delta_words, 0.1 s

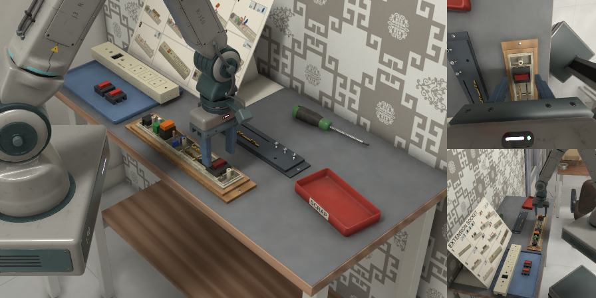R -22 884 1157, 0 100 0, -75 0 -66, 54. Base. Camera 951, -1 60 80, 100 1 0

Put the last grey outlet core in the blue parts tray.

R down 2 tipaway 0 B500500500
